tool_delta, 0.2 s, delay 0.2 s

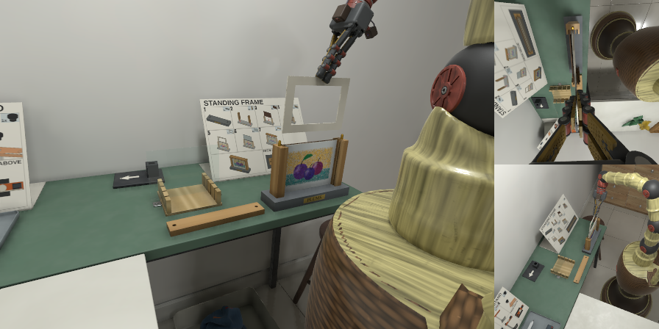R 203 12 755, -42 89 -20, 43 0 -90, 2. Base. Camera 1163, 1 35 94, 100 -3 0

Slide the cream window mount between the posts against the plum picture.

R506501512500501500498 B500500500
